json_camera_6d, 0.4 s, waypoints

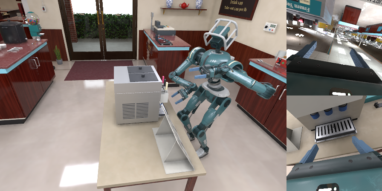R 295 38 1552, -81 55 21, -14 -52 84, 110. L 344 -151 1128, -99 14 1, 7 52 -85, 110. Base. Camera 944, 3 -85 -52
{"right": {"position": [0.295, 0.038, 1.552], "rotation": [-0.571, -0.655, -0.496, -0.137, -0.519, 0.844], "gripper": 0.110}, "left": {"position": [0.344, -0.151, 1.128], "rotation": [0.124, 0.841, 0.527, 0.069, 0.523, -0.850], "gripper": 0.110}, "base": [0.000, 0.000, 0.000]}

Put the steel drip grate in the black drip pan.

{"done": true}
